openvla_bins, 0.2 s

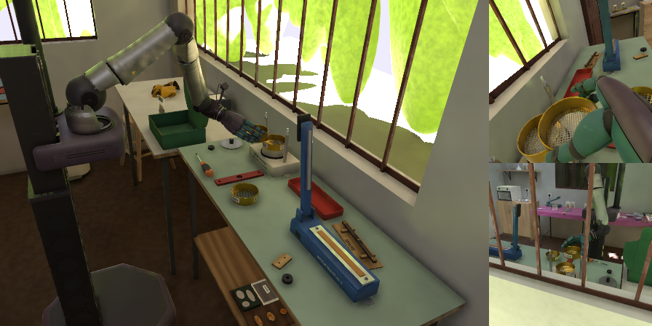R 43 -131 1507, 77 38 50, 39 34 -86, 96, tips 19 -8 124, 22 108 123, 4 101 124, -13 98 122, -29 111 97. Base. Camera 803, 3 -87 -50

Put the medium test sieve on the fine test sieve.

150 125 138 128 128 128 219 128 128 128 128 128 128 128 128 128 128 128 128 128 128 128 128 128 128
